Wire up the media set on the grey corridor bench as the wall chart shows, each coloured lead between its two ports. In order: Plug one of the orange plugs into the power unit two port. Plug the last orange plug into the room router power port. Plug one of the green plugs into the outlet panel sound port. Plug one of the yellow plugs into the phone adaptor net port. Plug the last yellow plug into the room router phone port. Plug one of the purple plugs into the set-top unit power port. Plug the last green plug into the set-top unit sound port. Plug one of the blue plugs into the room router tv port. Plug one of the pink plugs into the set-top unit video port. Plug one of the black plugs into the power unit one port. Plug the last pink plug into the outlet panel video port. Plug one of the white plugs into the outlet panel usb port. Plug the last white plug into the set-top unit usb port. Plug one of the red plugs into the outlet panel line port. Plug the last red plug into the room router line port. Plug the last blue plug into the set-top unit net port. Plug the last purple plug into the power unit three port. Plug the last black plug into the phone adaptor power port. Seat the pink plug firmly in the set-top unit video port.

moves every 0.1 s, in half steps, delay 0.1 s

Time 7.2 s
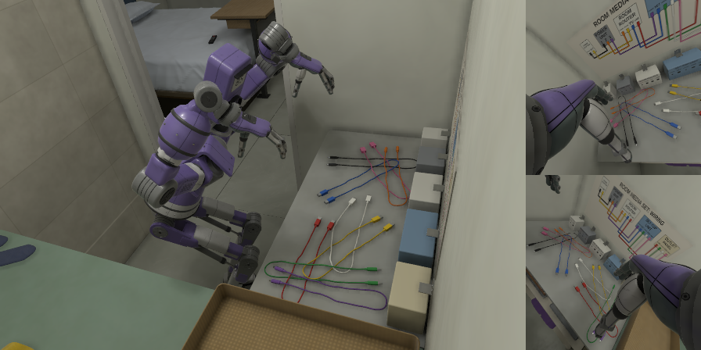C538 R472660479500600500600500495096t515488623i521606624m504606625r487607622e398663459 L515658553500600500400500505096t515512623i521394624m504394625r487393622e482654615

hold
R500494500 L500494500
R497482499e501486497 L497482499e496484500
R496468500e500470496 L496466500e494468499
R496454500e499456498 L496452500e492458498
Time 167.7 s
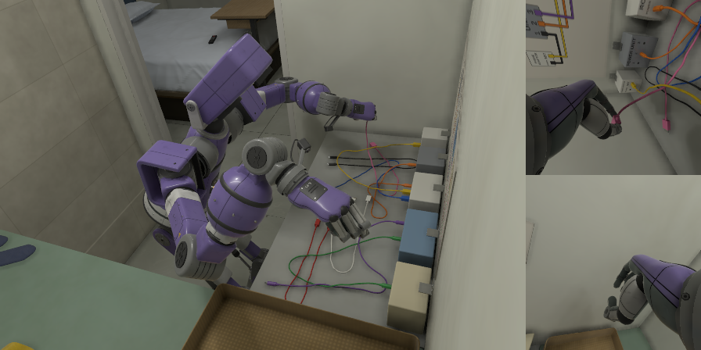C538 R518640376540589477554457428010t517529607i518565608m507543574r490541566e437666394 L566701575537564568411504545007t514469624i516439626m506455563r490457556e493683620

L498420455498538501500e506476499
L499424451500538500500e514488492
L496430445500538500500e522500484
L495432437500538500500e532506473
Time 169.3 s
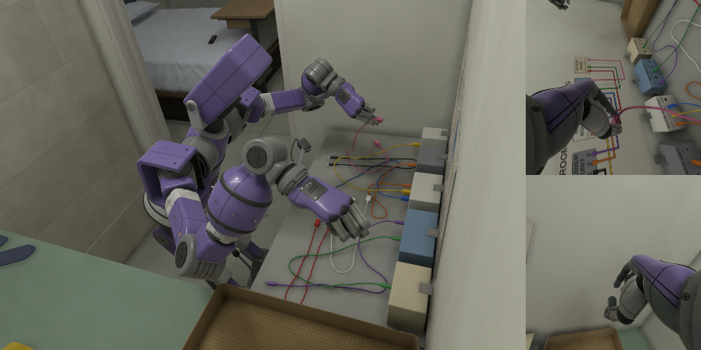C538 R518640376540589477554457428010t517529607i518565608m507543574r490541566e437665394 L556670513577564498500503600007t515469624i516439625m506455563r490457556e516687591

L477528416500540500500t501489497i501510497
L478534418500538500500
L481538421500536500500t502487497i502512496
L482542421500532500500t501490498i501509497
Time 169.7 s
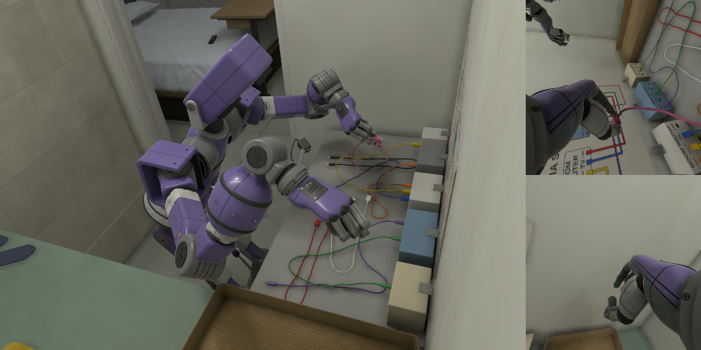C538 R518640376540589477554457428010t517529607i518565608m507543574r490541566e437665394 L551676495573564478527502596007t514469624i516439625m506455563r490457556e519692582

L482550421500520500500t502488497i502511496
L482554423t501490497i501509497
L482558423
L484560426t501488497i501511497
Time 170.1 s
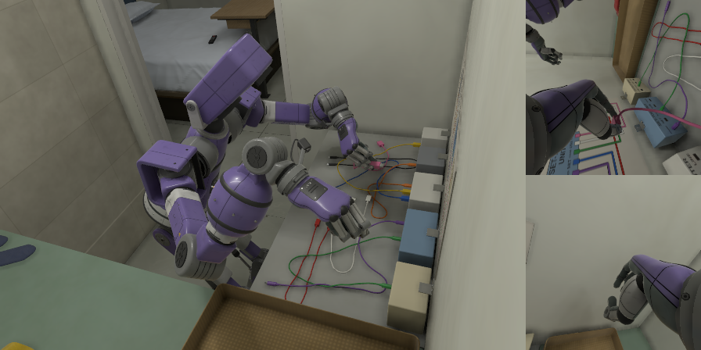C538 R518640376540589477554457428010t517529607i518565608m507543574r490541566e437665394 L547687478570564469539502592007t514469624i516439625m506455563r490457556e519698572

L484566426t502486496i502513496
L485568430t502484495i502515495
L488572436t503482495i503517494
L489576439t503481494i503519493
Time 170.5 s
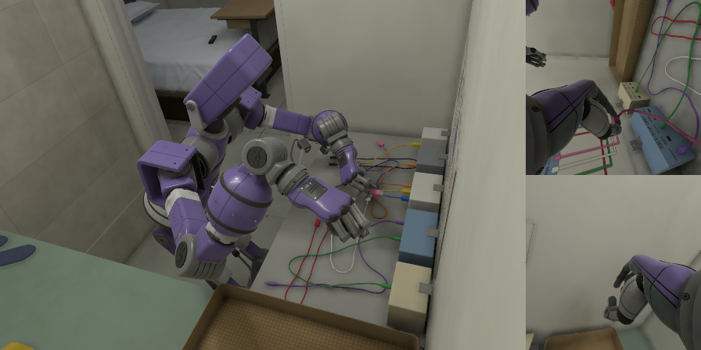C538 R518640376540589477554457428010t517529607i518565608m507543574r490541566e437665394 L545700463570564469539502592007t514469624i516439625m506455563r490457556e517706561

L494582446t503480493i503520492
L497582453i503520492
L502586460
L508588462
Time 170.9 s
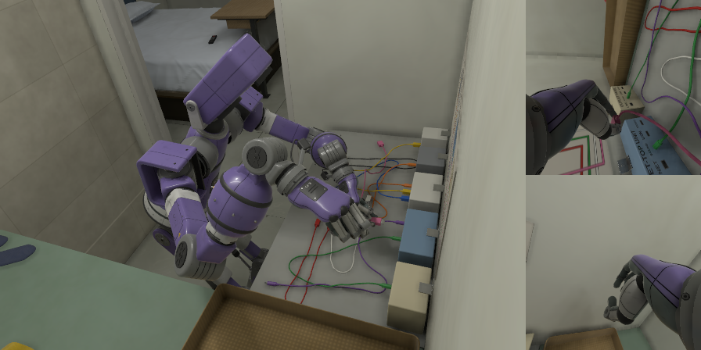C538 R518640376540589477554457428010t517529607i518565608m507543574r490541566e437665394 L544717452570564469539502592006t514469624i515440625m506455563r490457556e512714555

L516584467
L523576473
L529556481
L527544486
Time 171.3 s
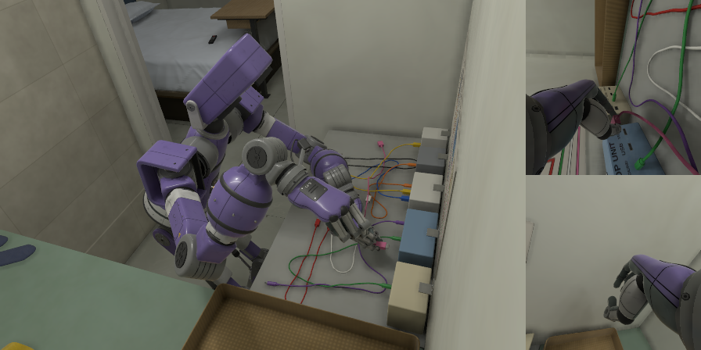C538 R518640376540589477554457428010t517529607i518565608m507543574r490541566e437665394 L547734445570564469539502592006t514469624i515440625m506455563r490457556e508718551

L517520493
Lt502486496i502514495
L500500500t502491498i502509497
hold
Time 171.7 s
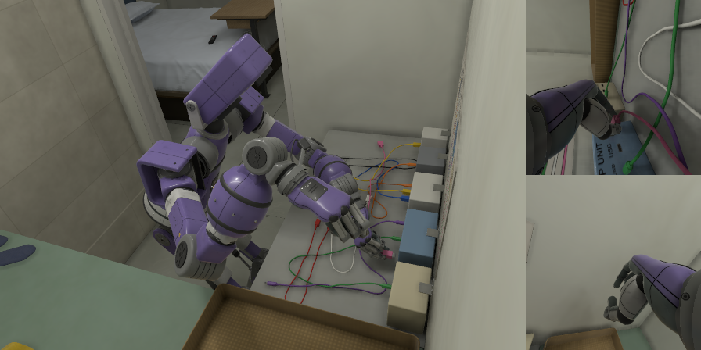C538 R518640376540589477554457428010t517529607i518565608m507543574r490541566e437665394 L550738444570564469539502592007t514469624i515439625m506455563r490457556e508718551

hold
hold
hold
hold
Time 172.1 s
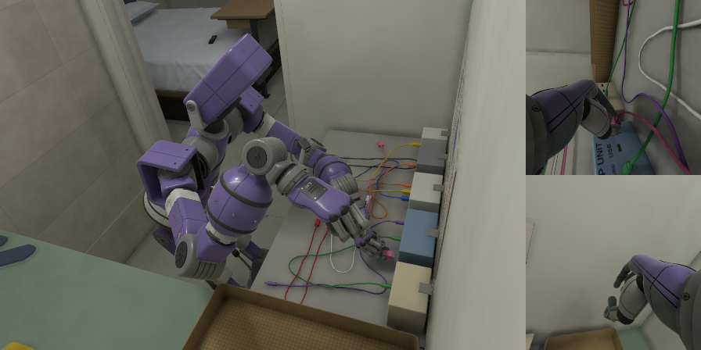C538 R518640376540589477554457428010t517529607i518565608m507543574r490541566e437665394 L550738444570564469539502592007t514470624i516440625m506455563r490457556e508718551

hold
hold
hold
hold
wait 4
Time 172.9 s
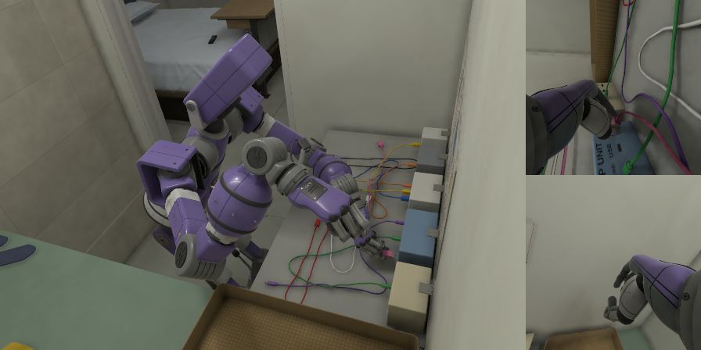C538 R518640376540589477554457428010t517529607i518565608m507543574r490541566e437665394 L550738444570564469539502592007t514470625i516440625m506455563r490457556e508718551

hold
hold
hold
hold
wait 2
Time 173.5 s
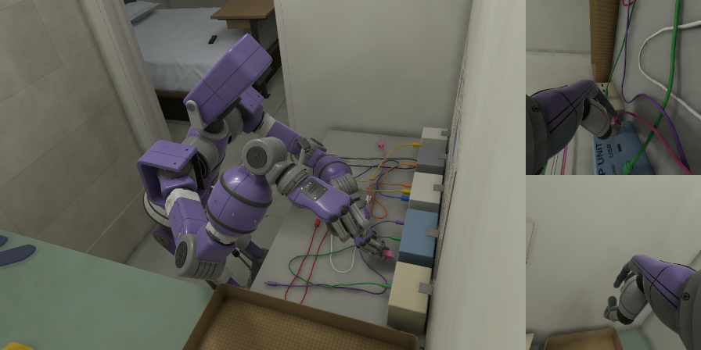C538 R518640376540589477554457428010t517529607i518565608m507543574r490541566e437665394 L550738444570564469539502592007t514470625i516440625m506455563r490457556e508718551

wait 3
L504500500499496507500
L508502499500492511500
L507502497499492509500
hold
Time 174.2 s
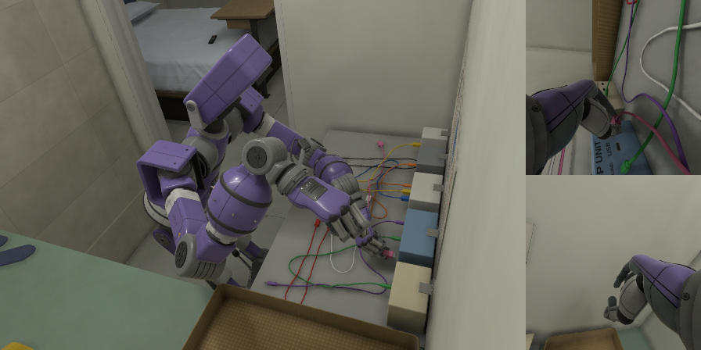C538 R518640376540589477554457428010t517529607i518565608m507543574r490541566e437665394 L551738444568568471535504593007t514470625i516440625m506455563r490457556e508718549

L500500500500500500500
hold
hold
Li500508498
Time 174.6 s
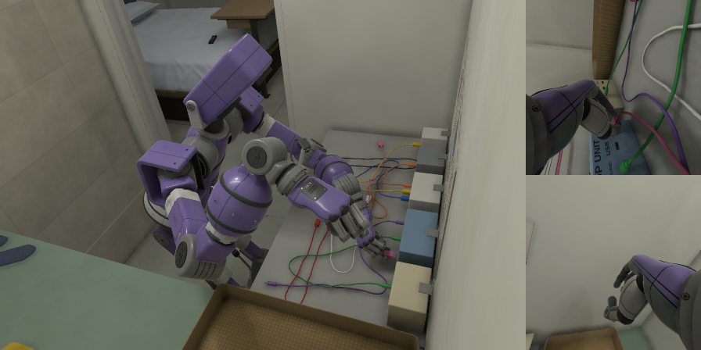C538 R518640376540589477554457428010t517529607i518565608m507543574r490541566e437665394 L551738444568568472535504594007t514470625i516440625m506455563r490457556e508718549

hold
hold
hold
hold
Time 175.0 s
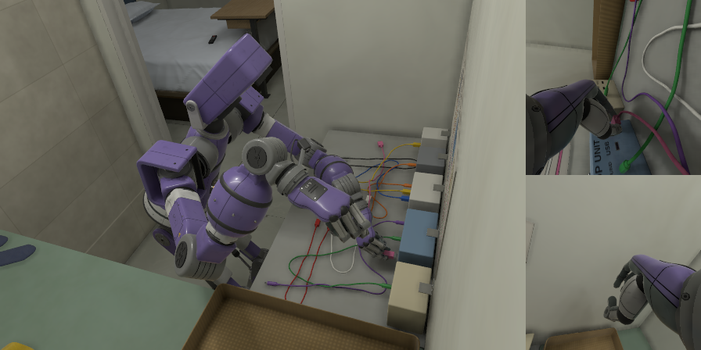C538 R518640376540589477554457428010t517529607i518565608m507543574r490541566e437665394 L551738444568568472535504594007t514469624i515439626m506455563r490457556e508718549

hold
hold
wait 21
Li502510497
hold
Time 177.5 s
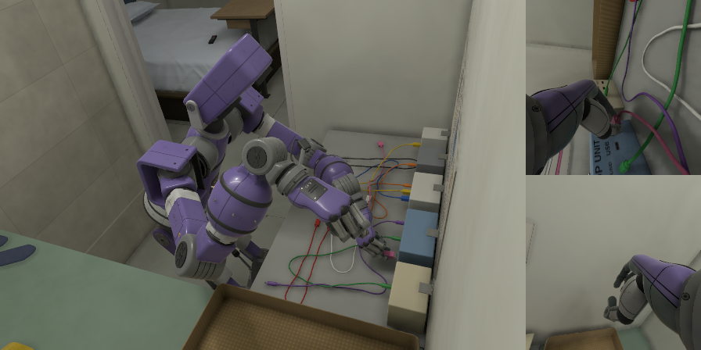C538 R518640376540589477554457428010t517529607i518565608m507543574r490541566e437665394 L551738444568568472535504594007t514469624i515439626m506455563r490457556e508718549

hold
hold
hold
hold
hold
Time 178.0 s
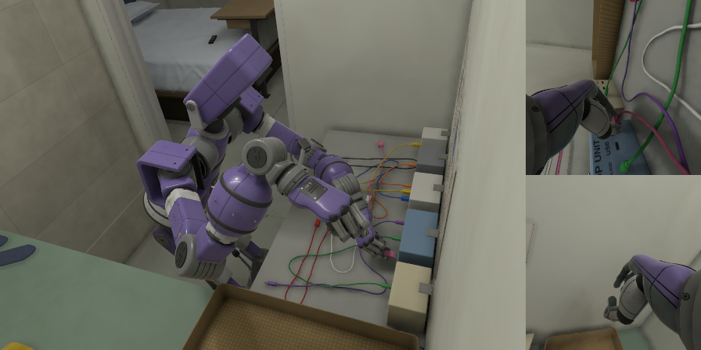C538 R518640376540589477554457428010t517529607i518565608m507543574r490541566e437665394 L551738444568568472535504594007t514469624i516439626m506455563r490457556e508718549

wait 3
L502500499499502503500
L503500497
L506500498
L506500498501500502500
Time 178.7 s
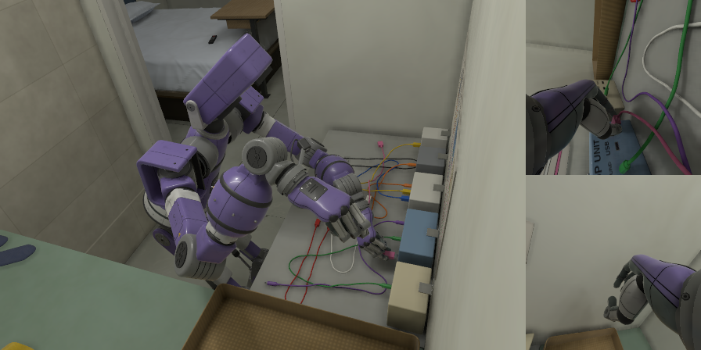C538 R518640376540589477554457428010t517529607i518565608m507543574r490541566e437665394 L552738444567569471536505593007t514469624i516439626m506455563r490457556e509717549

L506498498
L506498498
L506500498
Lt500489497i501510497
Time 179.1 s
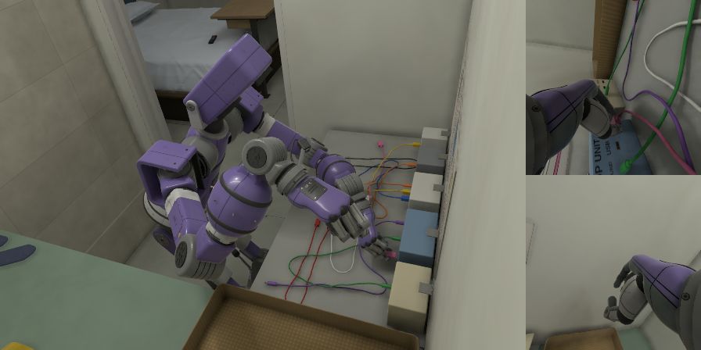C538 R518640376540589477554457428010t517529607i518565608m507543574r490541566e437665394 L553738443566569471535505593007t515469624i516439626m506455563r490457556e509716548

Lt500487496i501512496
Lt501485495i502514495
Lt501483495i502516494
Lt501482494i503518493
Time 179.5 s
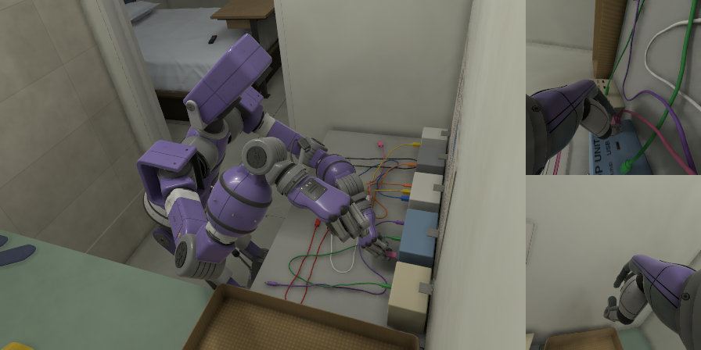C538 R518640376540589477554457428010t517529607i518565608m507543574r490541566e437665394 L553738443566569471536505593007t515469624i516440625m506455563r490457556e509716548

Lt502476491i504523490
L504502500t504465484i507534483m500500501
L507502501t504463482i507535481
L509502501i507535480
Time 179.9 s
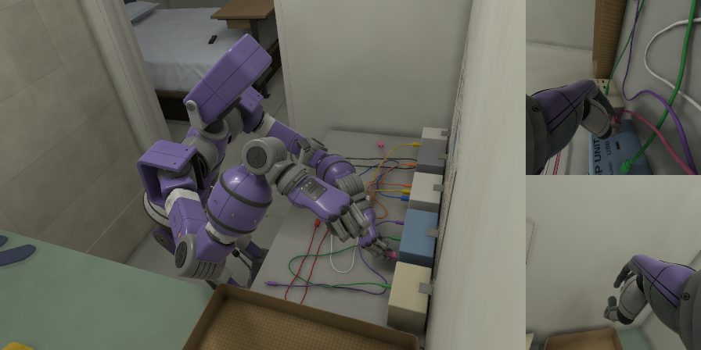C538 R518640376540589477554457428010t517529607i518565608m507543574r490541566e437665394 L553738443566569471536505593006t514468624i516440625m506455563r490457556e509716548

L513500499t505463482m500499500
L514500498
L517500499
L517502499
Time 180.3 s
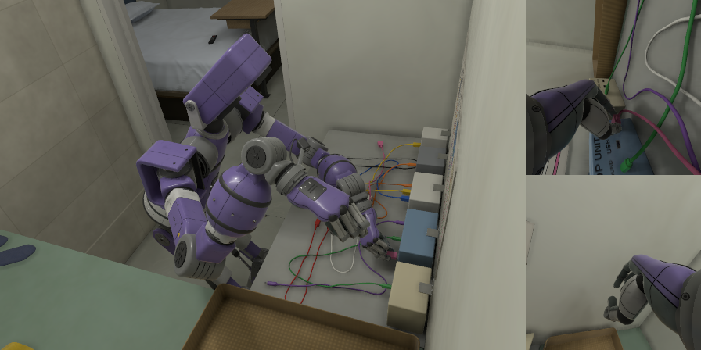C538 R518640376540589477554457428010t517529607i518565608m507543574r490541566e437665394 L554738443566569471536505593006t515468624i517440625m506455563r490457556e510716548

L519502498
L523502499
L525502498
hold
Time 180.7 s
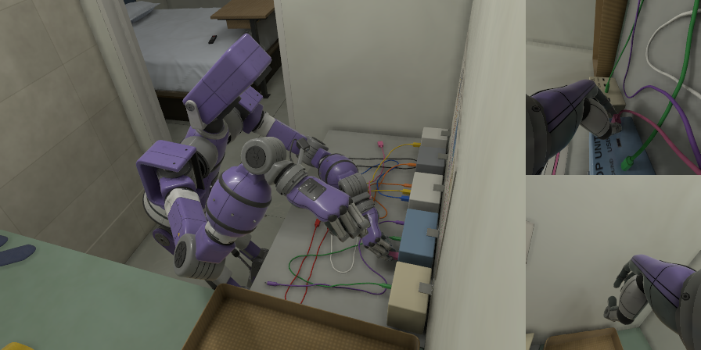C538 R517640376540589477554457428010t517529607i518565608m507543574r490541566e437665394 L555738443566570471536505593006t515468624i517440625m506454563r490457556e510715547

hold
hold
L506502499
L496502500
L494502501
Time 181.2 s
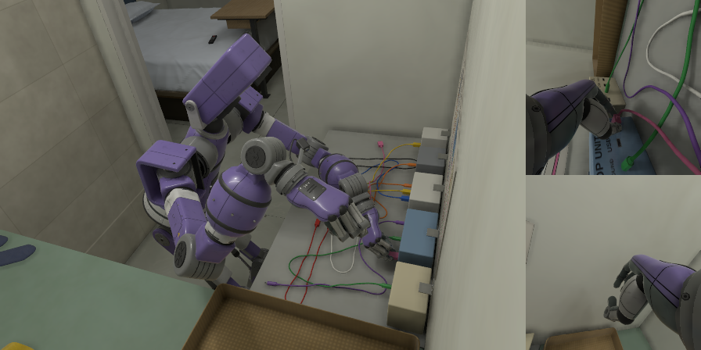C538 R518640376540589477554457428010t517529607i518565608m507543574r490541566e437665394 L555738443566569471536505593006t515468624i517440625m506454563r490457556e510715547

L494502501
L498500501t504470487i505530485m500500499r500499499
L500500500t503480493i503521492
Lt501493498i501507498r499500500
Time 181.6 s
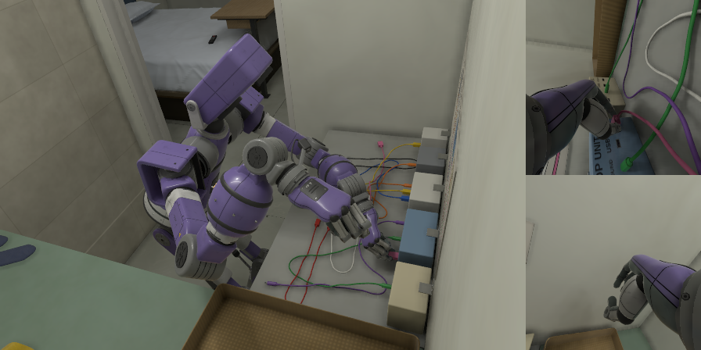C538 R518640376540589477554457428010t517529607i518565608m507543574r490541566e437665394 L555738443566569471535505593006t513468624i516440625m506454563r490457555e510716547

Lt501500500i500499500m500500501r500501501
Lt500501500i500499500m500500501
Lt500501500i500499500
Lt500501500i500498500
Lt501504500i500496500m500501502r500500501
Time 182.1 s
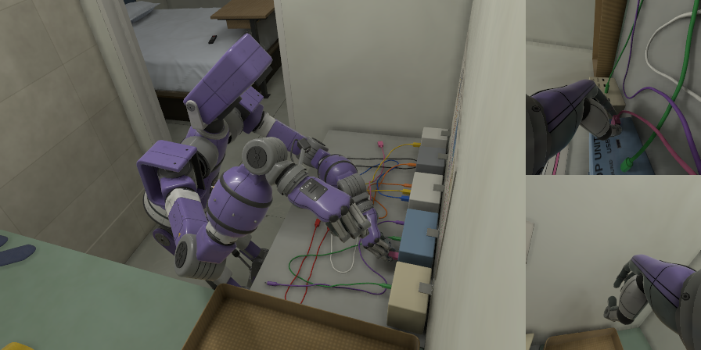C538 R518640376540589477554457428010t517529607i518565608m507543574r490541566e437665394 L554738443566569471535505593010t513471624i516437626m507454563r490458556e510716547

Li499495500m500500502r500501505
Li499497500m500501504r500501505
Lt501500500m500501507r500501505
Lr500501505
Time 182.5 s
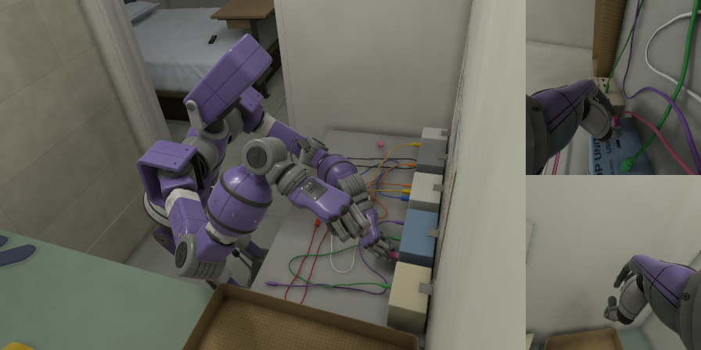C538 R518640376540589477554457428010t517529607i518565608m507543574r490541566e437665394 L554738443566569471535505593015t514474624i515433626m507456567r490459561e510716547

Lm500499504r500501505
Lm500500502
Lm500500502
hold
L500498500m500500502
L494484502
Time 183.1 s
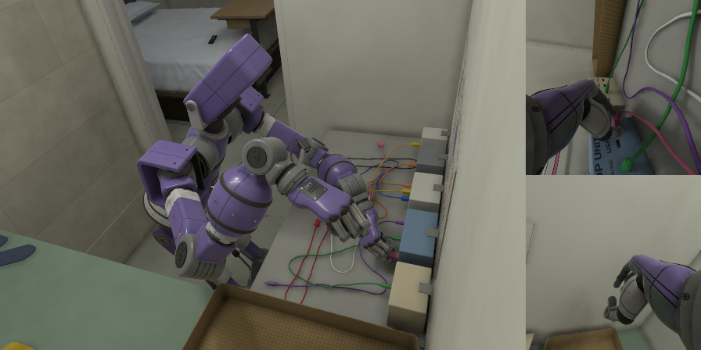C538 R518640376540589477554457428010t517529607i518565608m507543574r490541566e437665394 L554738443566569471535505593014t515473624i515433626m507456573r490460566e510716547

L487466505
L481456510501500502500
L476456515502500504500
L471462519503500507500
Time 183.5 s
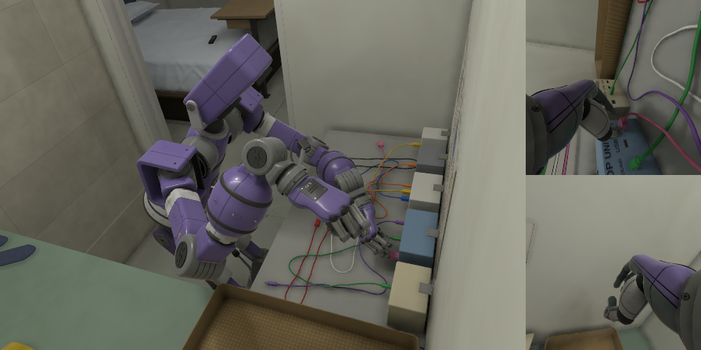C538 R518640376540589477554457428010t517529607i518565608m507543574r490541566e437665394 L552733444566569471535505593014t515473624i515433626m507456574r490460566e511715549

L472472521504500509500
L485488515
hold
L498500501
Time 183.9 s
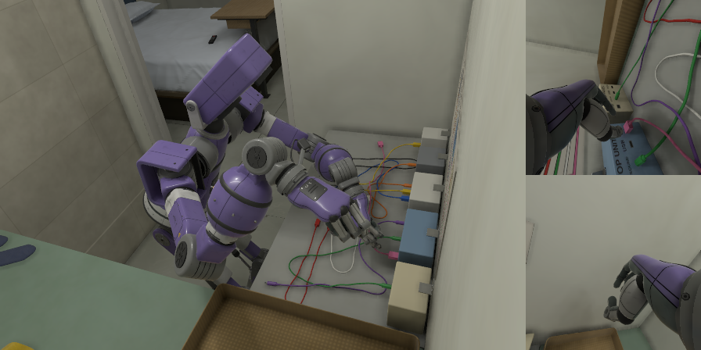C538 R518640376540589477554457428010t517529607i518565608m507543574r490541566e437665394 L547727448563573472535505593014t515473624i515433626m507456574r490460566e512714551

hold
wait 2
Lt500504501i499495501
Lt500515502i499482502
Lt500529501i499470500
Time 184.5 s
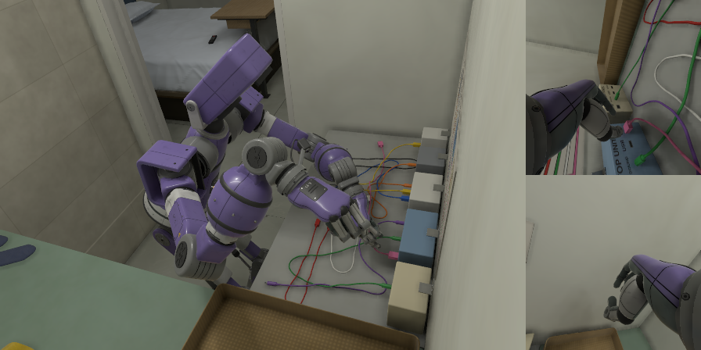C538 R518640376540589477554457428010t517529607i518565608m507543574r490541566e437665394 L547727448563573472535505593017t515475625i515430626m507456574r490460566e512714551

Lt501533498i501468497
Lt500525497
Li501490497
hold
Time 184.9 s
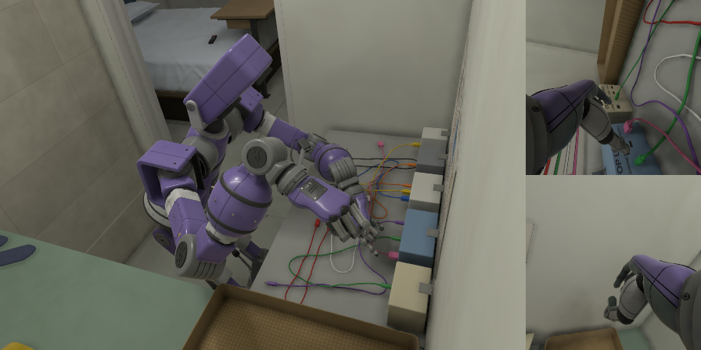C538 R518640376540589477554457428010t517529607i518565608m507543574r490541566e437665394 L547727448563573472535505593068t515509624i515396624m507456574r490460566e512714551

hold
hold
hold
hold
L496498526502498506500t501493501i500509502
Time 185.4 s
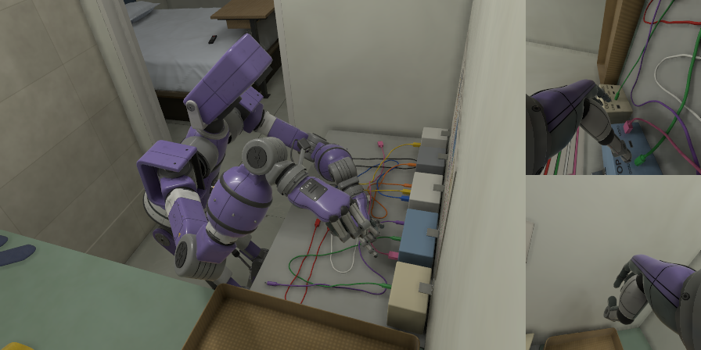C538 R518640376540589477554457428010t517529607i518565608m507543574r490541566e437665394 L547727448563573472535505593071t515512623i515395623m507456574r490460566e512714551

L491496556505498513500t501488501i500515502
L488494583508498518500t501486500i500517496
L487494597509498522500t500488496i500513492
L490496609511496526500t499488489i500511484
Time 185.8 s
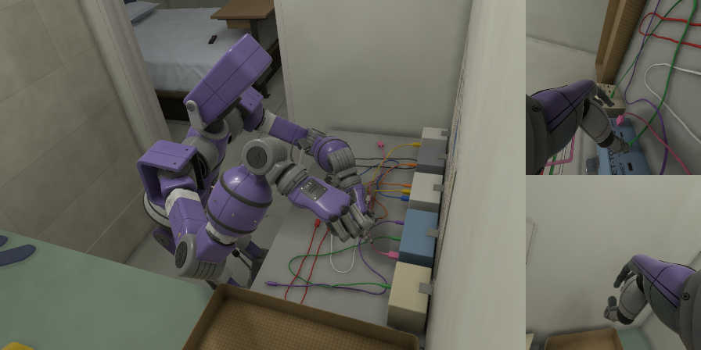C538 R518640376540589477554457428010t517529607i518565608m507543574r490541566e437665394 L544726463554581477533505594047t516497623i515414621m507456574r490460566e512712563

L492496614512496528500t500488484i501511487
L492496614512498528500t500491486i501510491
L493498616510498528500t501489492i501510497
L494500613509496527500t501489497i501510499
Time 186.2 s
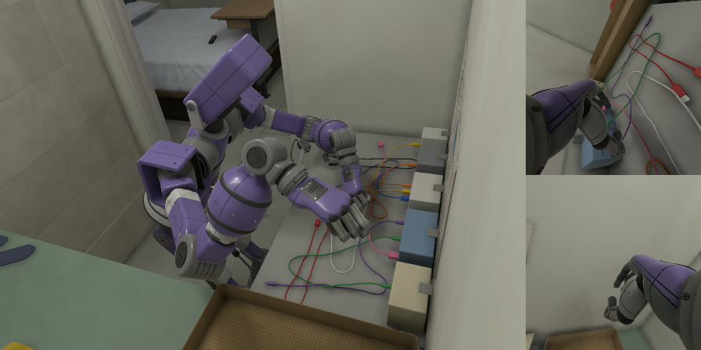C538 R518640376540589477554457428010t517529607i518565608m507543574r490541566e437665394 L541726486539591484531504595027t516483607i516427608m507456574r490460566e511708581

L495500615511496526500t502490499i501505500
L496500613512498528500t501491499i500505500
L497502614510498528500t500502499i501502499
L497502614510496528500t500498498i502509496m500500498r500500498
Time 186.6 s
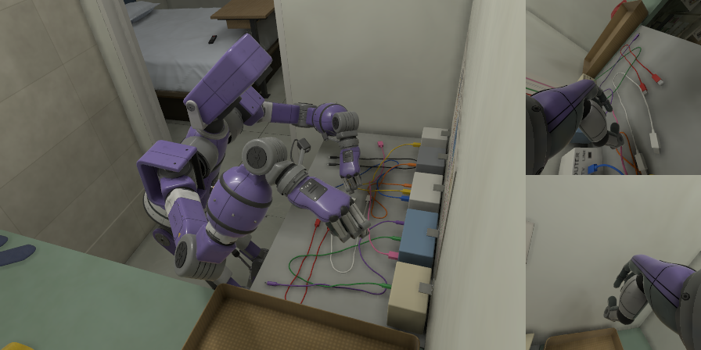C538 R518640376540589477554457428010t517529607i518565608m507543574r490541566e437665394 L540726510521597491528503596013t517473606i517434608m507456574r490460566e506702598

L495504615510496528500t500501500i500502500m499500500r500501500
L495506615510496528500t500498500r500500501
L497510614509496527500t500497501r500500501
L497512614509496527500t501493498i501506498m500500499r500499499
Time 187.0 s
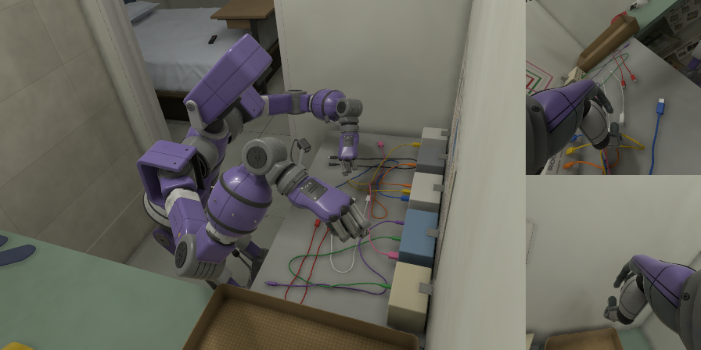C538 R518640376540589477554457428010t517529607i518565608m507543574r490541566e437665394 L538728534503600497525502597011t517473606i518436608m506456574r490460566e498694611

L497516614510496528500t500499500i500499500m500500501r500500499
L498522612510496528500t500500501i500499500r500500501
L498532607507496527500t500502501r500500501
L497548599507496525500
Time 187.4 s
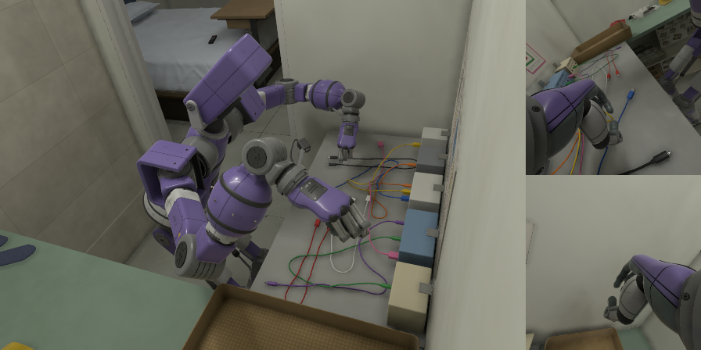C538 R518640376540589477554457428010t517529607i518565608m507543574r490541566e437665394 L536732557483599503522501598009t517470606i518436607m506456574r490460566e492687619

L497560586508498525500
L498564571508498523500
L499554548505498517500
L498536527
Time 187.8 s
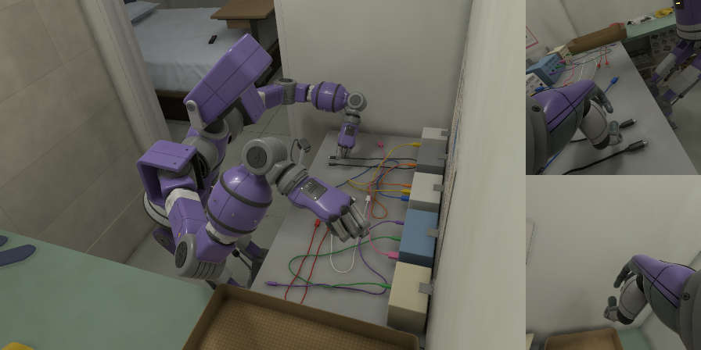C538 R518640376540589477554457428010t517529607i518565608m507543574r490541566e437665394 L535744572468595505520501598009t517471606i518436607m506456575r490460566e492690618

L499512509503500503500
hold
hold
hold
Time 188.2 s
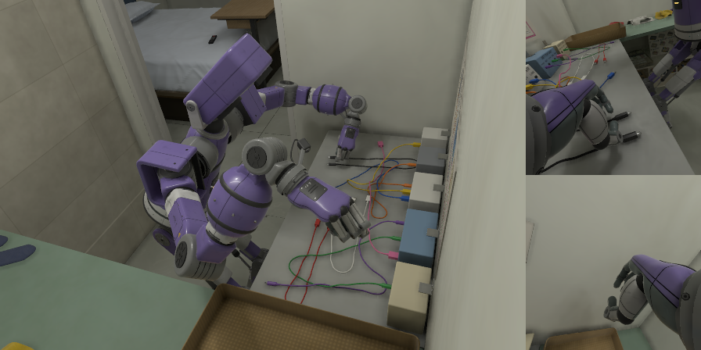C538 R518640376540589477554457428010t517529607i518565608m507543574r490541566e437665394 L535745574467594507520500598009t517471606i518436607m506456575r490460566e492691618

L490512491
L479524487
L477532486
L483532490
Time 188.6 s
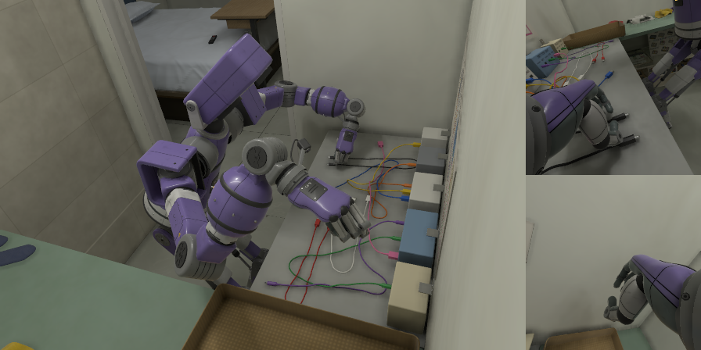C538 R518640376540589477554457428010t517529607i518565608m507543574r490541566e437665394 L532749572467594507520500598009t517471606i518436607m506456575r490460566e490691619

L491528495
L497522499
L500512500
hold
